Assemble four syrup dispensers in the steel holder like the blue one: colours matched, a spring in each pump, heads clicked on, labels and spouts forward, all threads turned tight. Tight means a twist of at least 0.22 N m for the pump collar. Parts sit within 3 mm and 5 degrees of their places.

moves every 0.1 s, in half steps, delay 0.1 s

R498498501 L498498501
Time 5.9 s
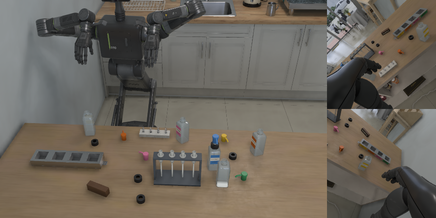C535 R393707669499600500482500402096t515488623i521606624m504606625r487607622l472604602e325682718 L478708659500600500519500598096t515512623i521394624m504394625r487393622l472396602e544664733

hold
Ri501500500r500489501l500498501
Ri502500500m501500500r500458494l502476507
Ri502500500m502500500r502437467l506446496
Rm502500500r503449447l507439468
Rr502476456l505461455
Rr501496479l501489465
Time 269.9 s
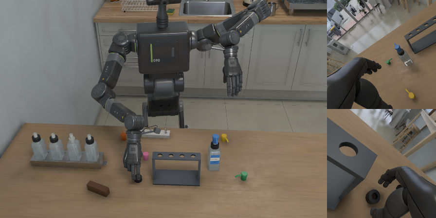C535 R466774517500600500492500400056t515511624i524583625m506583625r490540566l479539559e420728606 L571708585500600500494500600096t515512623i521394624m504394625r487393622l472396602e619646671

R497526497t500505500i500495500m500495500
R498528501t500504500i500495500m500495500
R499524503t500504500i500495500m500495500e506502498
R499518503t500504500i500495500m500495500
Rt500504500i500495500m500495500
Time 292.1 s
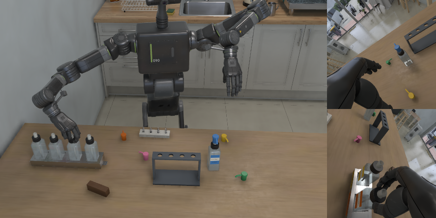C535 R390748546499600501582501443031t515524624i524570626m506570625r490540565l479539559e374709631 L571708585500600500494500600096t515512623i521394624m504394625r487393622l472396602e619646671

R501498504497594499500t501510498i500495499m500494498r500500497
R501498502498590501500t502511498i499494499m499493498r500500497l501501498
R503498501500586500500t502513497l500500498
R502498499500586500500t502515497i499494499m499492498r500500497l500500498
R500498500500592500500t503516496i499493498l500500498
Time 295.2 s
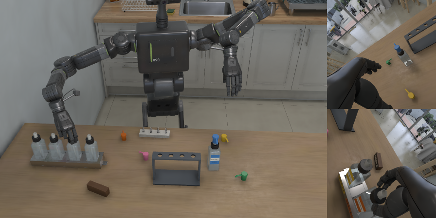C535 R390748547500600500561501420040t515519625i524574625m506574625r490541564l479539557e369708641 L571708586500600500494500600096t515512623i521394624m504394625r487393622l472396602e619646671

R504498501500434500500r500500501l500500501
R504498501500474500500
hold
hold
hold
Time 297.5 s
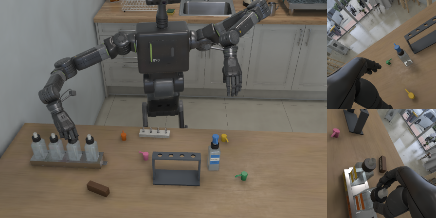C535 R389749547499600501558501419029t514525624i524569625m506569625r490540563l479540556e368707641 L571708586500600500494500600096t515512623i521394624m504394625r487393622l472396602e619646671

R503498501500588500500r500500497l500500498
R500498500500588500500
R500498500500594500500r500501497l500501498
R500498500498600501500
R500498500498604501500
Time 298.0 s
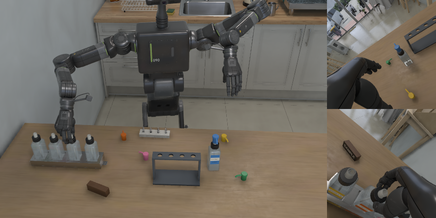C535 R390749547500600501481501402029t514525624i524569625m506569625r490541559l479540553e366706645 L571708586500600500494500600096t515512623i521394624m504394625r487393622l472396602e619646671

R500498500500608500500m500492498r500501498l500501498
R501498502503608501500
R501498502503606501500
R503498501501570502500t504517495r499501499
R501498504503528501500
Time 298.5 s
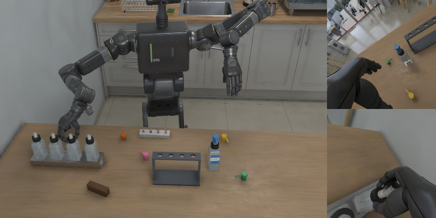C535 R389749547501600499409500459029t514525624i524569625m506569625r490542556l478542551e378713629 L571708585500600500494500600096t515512623i521394624m504394625r487393622l472396602e619646671

R499498504
hold
R501498502500500500500
hold
Rt501510498i499495499m500496499
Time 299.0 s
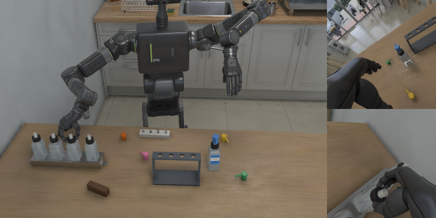C535 R389749547500600500404500470029t516525624i524570625m506569625r490543556l478542551e380714626 L571708585500600500494500600096t515512623i521394624m504394625r487393622l472396602e619646671

Rt500501500i500499500m500499500
R501496502500480500500t500499500i500501500m500501500
R499498503499440498500t500499500i500502500m500502500
R498498501499410498500t500499500i500502500m500503500e444474567
R499498503500398500500t500498500i500503500m500503500
R501496502500398500500t500496500i500503500m500504500
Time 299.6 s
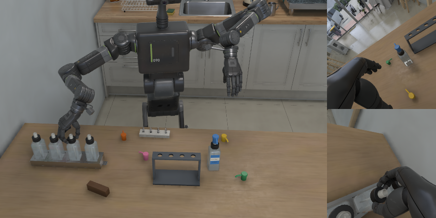C535 R389749547500600500422500438034t516522624i524572626m506571626r490543556l478542551e374711634 L571708585500600500494500600096t515512623i521394624m504394625r487393622l472396602e619646671

R503496501499396498500r500500501
R502496499499400498500t500498500r500498503l500499501
R500498500499406498500r500498506l501498505
R502496499499414498500r500499504l500499504
R500498500499414498500r500500503l500499503
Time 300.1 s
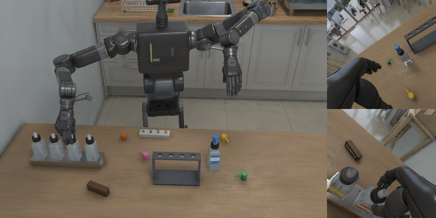C535 R390749547499600501501501400041t516519624i524575626m506575626r490541559l478540552e366706646 L571708586500600500494500600096t515512623i521394624m504394625r487393622l472396602e619646671

R502496499497414499500r500500502l501498503
R502498499497410499500
R504498499499404498500r500500502l501499503
R504498501499424498500r500500502
R504496501498462501500r500500502
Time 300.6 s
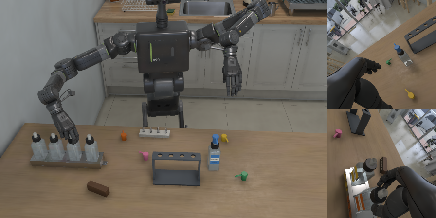C535 R389749547500600501574500432041t516519624i524575626m506575626r490541563l479538558e371709637 L571708586500600500494500600096t515512623i521394624m504394625r487393622l472396602e619646671

Rr500500502l500501501
hold
hold
hold
R500498500500502500500t499504500i500496500m500496500
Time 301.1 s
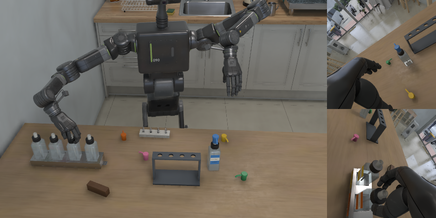C535 R390749547500600500584500446041t516519624i524575626m506575626r490541566l479539559e373709633 L571708586500600500494500600096t515512623i521394624m504394625r487393622l472396602e619646671

Rt499505500i500494500m500495500
R501498502500502500500t500505500m500495500
R501498502500502500500t500505500i500494500m500494500
R503498501500502500500t500499500i499499500m500494500
R503498501500502500500t500502499i499498499m500499499
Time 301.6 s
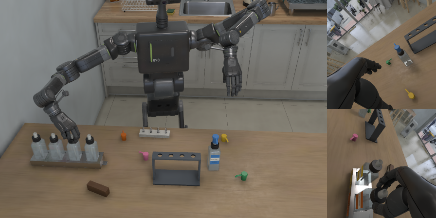C535 R390749547500600500583500444032t515523625i524569626m506570626r490541566l479539559e373709634 L571708585500600500494500600096t515512623i521394624m504394625r487393622l472396602e619646671

Rt502517496i499492498m500494497r500500499l500500499
R501498502500506500500t503532490i498486496m500488495r500500497l501500497
R501498502500522500500t504536487i498483495m500484494
R501498502500538500500i497482494m499484493r500500497l501501497e477490532
R501498502500546500500t504535486i497481494m499482493r500500497l501501498
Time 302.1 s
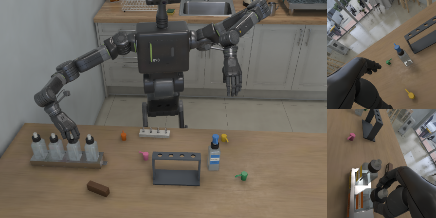C535 R390749547500600500579500438028t515525624i524568625m506568625r490541563l479539557e372709635 L571708585500600500494500600096t515512623i521394624m504394625r487393622l472396602e619646671

R501498502500548500500t504536486l500500498
R500498500500548500500t505536485i498480493r500500497l500500498
R500498500500548500500m500482492l500500498
R500498500500546500500t505538484i497480493m500481492r500501497l500501498
R501498502500546500500i496480493l500501498
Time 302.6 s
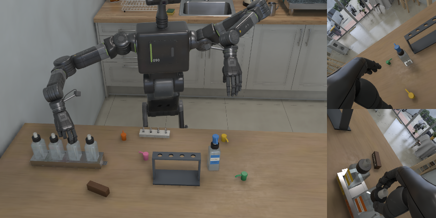C535 R390749547500600500545500411027t514525624i525567625m506568625r490541559l479540554e367706644 L571708586500600500494500600096t515512623i521394624m504394625r487393622l472396602e619646671

R503496501500548500500
R501496502501548502500r500501498l500501499
R500498500501548502500
R500498500500548500500
R503498501500548500500
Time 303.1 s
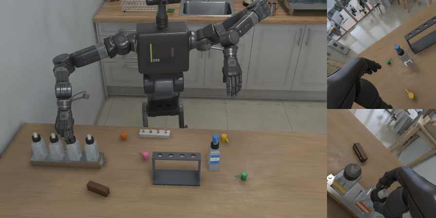C535 R389749547500600500504500400027t514525624i525567625m507568625r490542556l478541551e365705646 L571708586500600500494500600096t515512623i521394624m504394625r487393622l472396602e619646671

R501498502500548500500t507538483r500501499
R500498500500548500500
R501498502500548500500
R501498502500548500500t510538483
R499498503501546502500
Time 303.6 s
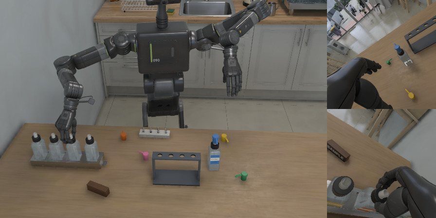C535 R390749547500600500462500408027t510526624i525566625m507569625r490543556l478541551e367707643 L571708586500600500494500600096t515512623i521394624m504394625r487393622l472396602e619646671

R499496503501536502500t515538484m498479491
R501498502500500500500
Rt518539484
hold
hold
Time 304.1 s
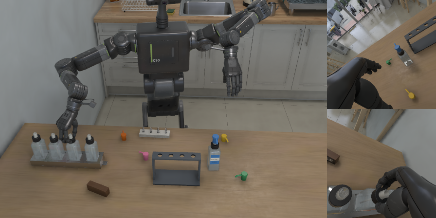C535 R390749547500600499447499415027t509526624i525566625m506569625r490543556l478541551e369709640 L571708585500600500494500600096t515512623i521394624m504394625r487393622l472396602e619646671

Rt517539483
hold
R499498503500508500500t518539483
R499498503500516500500
R499498503500516500500t519540482i496481493
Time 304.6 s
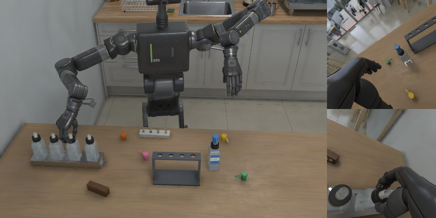C535 R390749547500600499445500416027t509525624i525566625m506569625r490543556l478541551e369709640 L571708585500600500494500600096t515512623i521394624m504394625r487393622l472396602e619646671

R499498503500510500500
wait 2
Rt515529490i496486496m499485494
Rt505509499i499496499m500495499
Rt500499500i500501500m500501500
Rt500499500i500501500m500501500
R500498500t501499500i500502500m500502500
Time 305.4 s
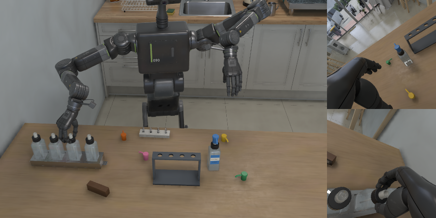C535 R389749547500600499441500419029t508524624i526567625m507570626r490543556l478541551e370709639 L571708585500600500494500600096t515512623i521394624m504394625r487393622l472396602e619646671

Rt501498500i500502500m500502500
Rt503494500i500506500m500506500r500499502l500500502
Rt504492500i499509500m500507500r500498504
Rt504495500i498506500m500504500r500497504l501498505
Rt503499500m500501500r500500505l500499503
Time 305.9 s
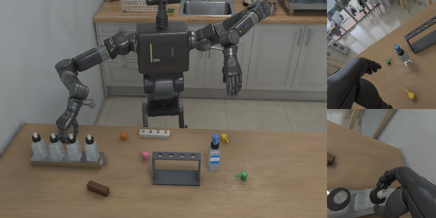C535 R389749547500600499440500420045t512516624i525576625m507577626r490541558l478541553e370709639 L571708585500600500494500600096t515512623i521394624m504394625r487393622l472396602e619646671

Rt502501500r500500503l501497504
R503496501r500500502l501499503
R503490501r500500502
R501470502t501501500
R503450503r500500502l500500501
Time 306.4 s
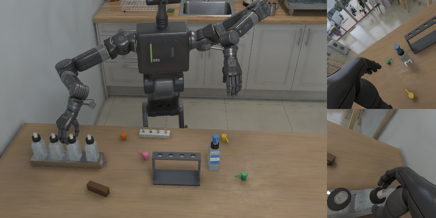C535 R389748547500600499440500420045t514517624i524577625m507577626r490541563l479539558e370709639 L571708585500600500494500600096t515512623i521394624m504394625r487393622l472396602e619646671

R516440509500496500500r500500502l500500501
R535446519500492500500
R554466531500488500500r500500502
R573486542500484500500
R592502554503480501500
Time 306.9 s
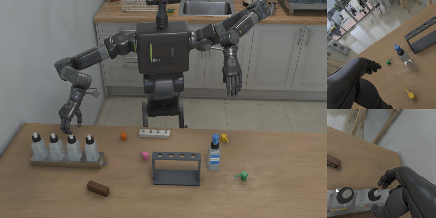C535 R396736551500600499445499417044t515517624i524577625m507577626r490541565l479539559e369707638 L571708585500600500494500600096t515512623i521394624m504394625r487393622l472396602e619646671

R602512559503476501500e503504497
R607524559502476499500
R607534561500476500500
R604540558502476499500
R601544557502476499500
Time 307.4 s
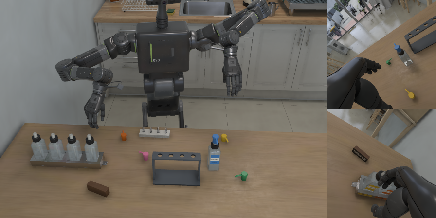C535 R425742567499600499465499406044t515517624i524577625m507577626r490541566l479539559e372711636 L571708586500600500494500600096t515512623i521394624m504394625r487393622l472396602e619646671

R602546559502478499500
R605546560502476499500e537540467
R603544556500476500500e545542465
R601544557500478500500e553548464
R602546559502478499500e561554463
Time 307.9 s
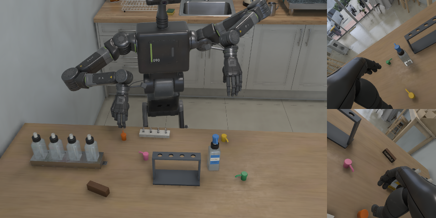C535 R450753581499600500484500401044t515517624i524577625m507577626r490541566l479539559e380720629 L571708586500600500494500600096t515512623i521394624m504394625r487393622l472396602e619646671

R600544557502476499500e567552467
R589540551500478500500e564548472
R575536543500482500500e556540480
R546536528499490498500
R523532515499494498500
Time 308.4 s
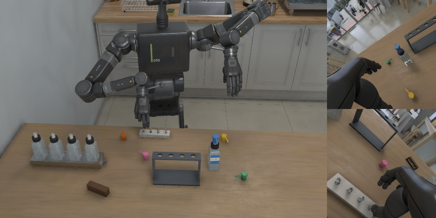C535 R475764595499600500503500400044t515517624i524577625m507577626r490541566l479539559e397733621 L571708586500600500494500600096t515512623i521394624m504394625r487393622l472396602e619646671

R506520506
hold
hold
hold
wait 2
R497498499
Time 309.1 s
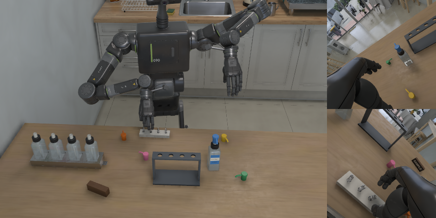C535 R478769597500600500506500400044t515517624i524577625m507577626r490541566l479539559e398736622 L571708586500600500494500600096t515512623i521394624m504394625r487393622l472396602e619646671

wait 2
Rm500499499
R498506501t500504500i500495500m500494499
R499514503m500495500
R501520502t500504500i500495500m500496500
R500522500t500503500i500495500m500496500
R498518501t500503500i500495500m500495500
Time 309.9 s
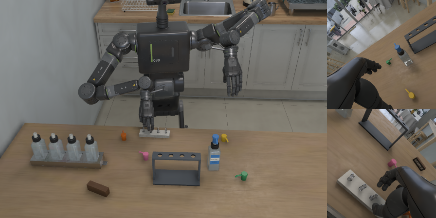C535 R478772597500600500506500400036t515521624i524572625m507572625r490541566l479539559e398737623 L571708586500600500494500600096t515512623i521394624m504394625r487393622l472396602e619646671

R498514501t500503500i500495500
Rt500503500i500495500m500495500
Rt500503500i500495500m500495500
Rt500504500i500495500m500495500
Rt500504500i500495500m500495500
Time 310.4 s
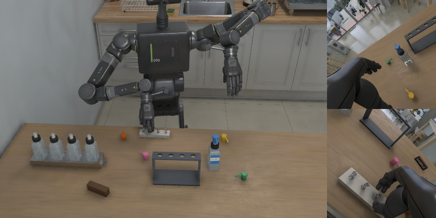C535 R478775597500600500506500400024t515525624i524564625m507565625r490541566l479539559e398738624 L571708586500600500494500600096t515512623i521394624m504394625r487393622l472396602e619646671

Rt500504500i500495500m500495500
Rt500504500i500495500m500495500
Rt500504500i500495500m500495500
Rt500504500i500495500m500495500
Rt500504500i500494500m500495500
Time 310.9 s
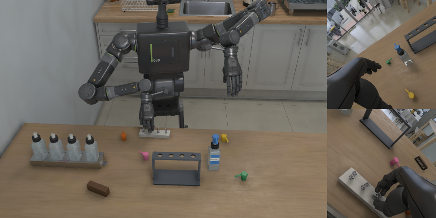C535 R478775597500600500506500400011t515531624i524557626m507557625r490541566l479539559e398738624 L571708586500600500494500600096t515512623i521394624m504394625r487393622l472396602e619646671

Rt500504500m500495500
Rt500505500
Rt500504499i499498499m500498499r500500499
Rt500506498i499497498m499498498r500500497l500501498
Rt500505498
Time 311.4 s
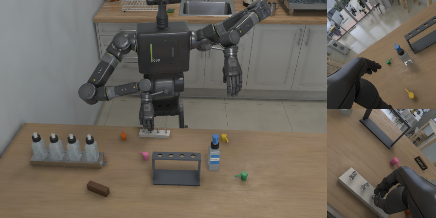C535 R478775597500600500506500400003t515534625i524552626m507553626r490541566l479539559e398738624 L571708586500600500494500600096t515512623i521394624m504394625r487393622l472396602e619646671

Rt500507498i499495499m499495498r499500497l501500497
Rr499500497l500500498
hold
R498490501r500500497l500501498
R498474501
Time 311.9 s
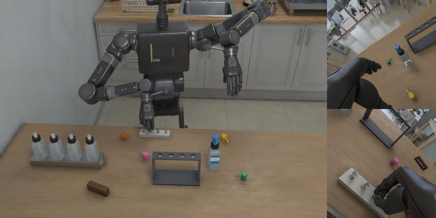C535 R478775597500600500506500400001t515535624i524551626m506551625r490541561l478540556e398738624 L571708586500600500494500600096t515512623i521394624m504394625r487393622l472396602e619646671

R496456499
R492442496m500497499r500501499l500500499e503474478
R477442489501500502500
R454450478501500504500
R429456468502500506500
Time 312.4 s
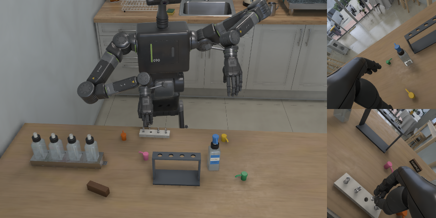C535 R476763596499600500506500400001t515535624i524550626m506552626r490541559l478540554e397733621 L571708586500600500494500600096t515512623i521394624m504394625r487393622l472396602e619646671

R406456458501500508500
R394456453501500508500
R391454452501500508500
R393454452501500508500e430430553
R393454452501500508500
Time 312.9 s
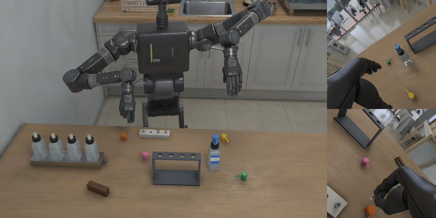C535 R452752585493600501506502400001t515535624i524550626m506552626r490541559l478540554e379718630 L571708586500600500494500600096t515512623i521394624m504394625r487393622l472396602e619646671

R393456452501500508500
R392456450501500508500
R392454450498500507500
R393454452498500507500
R393456452501500508500
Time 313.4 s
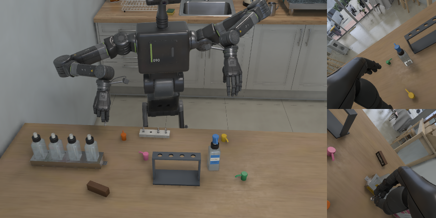C535 R423740572485599502506503400001t515535624i524550626m506552626r490541559l478540554e366704643 L571708586500600500494500600096t515512623i521394624m504394625r487393622l472396602e619646671

R396456453501500508500
R395454451499500509500
R397456452500500511500
R397456452502502510500
R400458453501500508500
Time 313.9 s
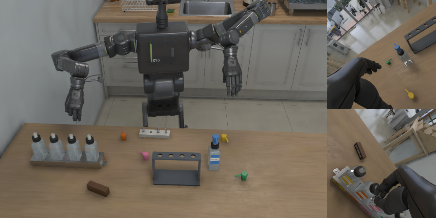C535 R391727557477597502505504400001t515535624i524550626m506552626r490541559l478540554e364699647 L571708586500600500494500600096t515512623i521394624m504394625r487393622l472396602e619646671

R413468459500500506500
R431484468498500507500e504490488
R454506478e501496497
R470522488499500504500
R487524494
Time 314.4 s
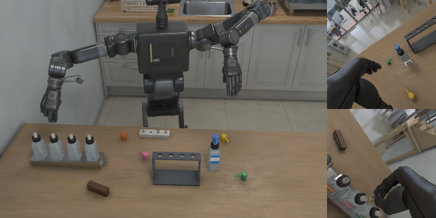C535 R373723549473596503505504400001t515535624i524550626m506552626r490541559l478540554e365698644 L571708585500600500494500600096t515512623i521394624m504394625r487393622l472396602e619646671

R497512499
hold
hold
hold
hold
hold
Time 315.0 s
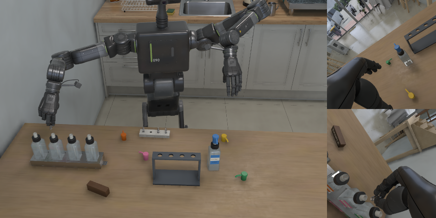C535 R371727548472596503505505400001t515535624i524550626m506552626r490541559l478540554e365699644 L571708586500600500494500600096t515512623i521394624m504394625r487393622l472396602e619646671

R504496501
hold
hold
R503500501
R501508502499500498500
R498520501
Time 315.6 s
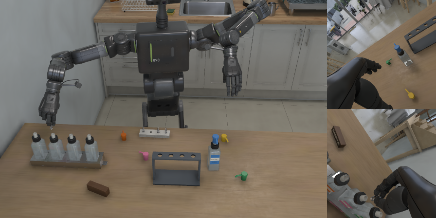C535 R371727548472596503505504400001t515535624i524550626m506552626r490541559l478540554e366699644 L571708586500600500494500600096t515512623i521394624m504394625r487393622l472396602e619646671

R498524501499500498500
R500522500
R501514502
R503510501
R506504500
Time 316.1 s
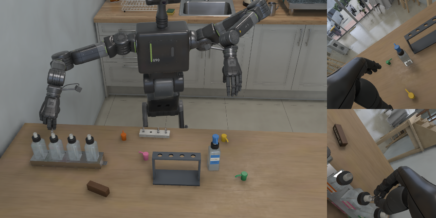C535 R371732548473596503505504400001t515535624i524550626m506552626r490541559l478540554e365700645 L571708585500600500494500600096t515512623i521394624m504394625r487393622l472396602e619646671

R509502501501500497500
R501500502499500485500
R490502502498500471500
R482504502497500467500
R484504502496500472500
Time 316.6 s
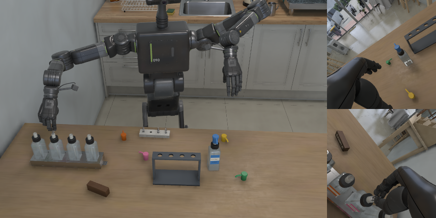C535 R370734548489599502506502400001t515535624i524550626m506552626r490541559l478540554e364700647 L571708586500600500494500600096t515512623i521394624m504394625r487393622l472396602e619646671

R490502502498500482500
hold
hold
hold
R501506502499500498500
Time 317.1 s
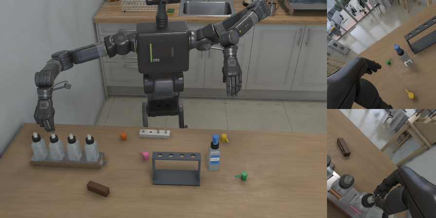C535 R369735548497600501506501400001t515535624i524550626m506552626r490541559l478540554e364700648 L571708586500600500494500600096t515512623i521394624m504394625r487393622l472396602e619646671

R496518501500500494500
R496524501
R498522501499500498500
R501512502
R503504501
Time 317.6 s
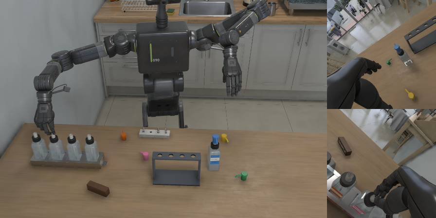C535 R368740548500600500506500400001t515535624i524550626m506552626r490541559l478540554e364701649 L571708586500600500494500600096t515512623i521394624m504394625r487393622l472396602e619646671

hold
hold
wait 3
R502500499
hold
hold
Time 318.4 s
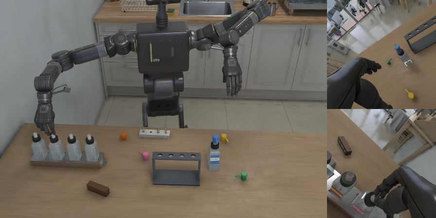C535 R369740548500600500506500400001t515535624i524550626m506551625r490541559l478540554e364701649 L571708586500600500494500600096t515512623i521394624m504394625r487393622l472396602e619646671

hold
Rt500503499i499498499m500498499
Rt500501500i500499500m500499500
Rt500499500i500501500m500501500
Rt500499500i500502500m500502500
Rt500498500i500503500m500503500
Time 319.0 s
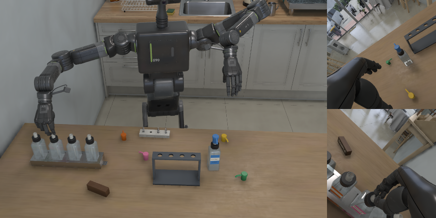C535 R369740548500600500506500400002t515533625i524551626m506551625r490541559l478540554e364701649 L571708586500600500494500600096t515512623i521394624m504394625r487393622l472396602e619646671

Rt500497499i500503500m500504500
Rt500492500i501513500m500514501r500500502l500500502
Rt500491500i500515500m500519501r500498503l500500503
Rt500495500i499511499m500518500r500498504l500500503
Rt500499500i499505500m501514500
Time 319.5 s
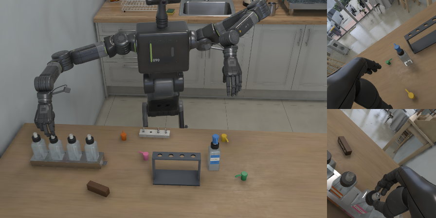C535 R369740548500600500506500400021t515526624i525562626m506562624r490541561l478540555e364701649 L571708586500600500494500600096t515512623i521394624m504394625r487393622l472396602e619646671

Rt500503500m501502500r500500502l500500502
Rm500495501r500500502
Ri500499500m500493501
Rr500500502l501500501
R503496501r500501501l501499502
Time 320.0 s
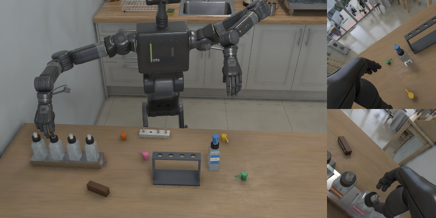C535 R369741548500600500506500400025t515527624i524567626m506568626r490539565l478540558e364701649 L571708586500600500494500600096t515512623i521394624m504394625r487393622l472396602e619646671

R503494501r500501501l501499501
R503482501
R503462503
R517448506
R536448512500498500500
